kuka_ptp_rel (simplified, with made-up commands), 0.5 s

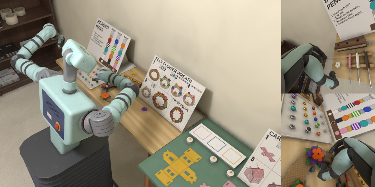R joints 100 -1 -84 71 69 -65 79, 450 264 43, 3 2 -100, 71 71 4, 21, tips 13 16 91, 14 63 91, 5 37 62. L joints -32 77 60 97 95 -89 55, 351 673 196, 0 0 -100, -76 -65 0, 25, tips 13 -14 90, 13 -65 91, 5 -37 63. Torso joints 173. Base. Camera -312 -992 1253, 48 57 -66, 77 -64 0

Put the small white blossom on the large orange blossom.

R: PTP_REL {A1 -1.43, A2 18.40, A3 0.27, A4 20.75, A5 0.26, A6 -6.98, A7 9.91}
R: GRIP(20.8)
L: PTP_REL {A1 12.31, A2 1.87, A3 -22.08, A4 -16.10, A5 -11.28, A6 16.99, A7 -5.02}
L: GRIP(25.0)
SET_torso({t1 1.2})
